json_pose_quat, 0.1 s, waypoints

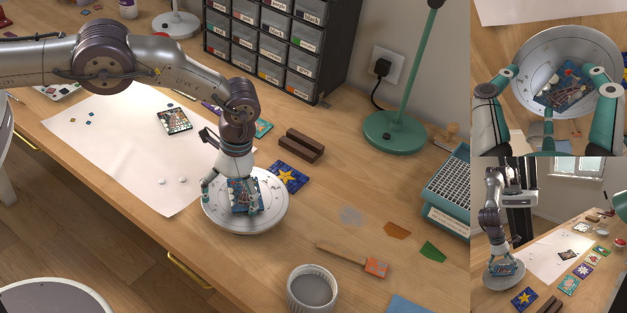R 550 41 826, -4 0 -100, 98 17 -4, 97, tips 0 -52 124, 49 28 123, -49 28 124. Camera 494 -616 1561, 7 72 -69, 100 -7 2
{"arm": {"position": [0.550, 0.041, 0.826], "rotation": [0.013, -0.644, -0.764, 0.014], "gripper": 0.097, "thumb": [0.000, -0.052, 0.124], "index": [0.049, 0.028, 0.123], "middle": [-0.049, 0.028, 0.124]}}

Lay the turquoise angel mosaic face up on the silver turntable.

{"arm": {"position": [0.550, 0.041, 0.820], "rotation": [0.011, -0.645, -0.764, 0.012], "gripper": 0.082, "index": [0.040, 0.024, 0.124], "middle": [-0.041, 0.024, 0.124]}}
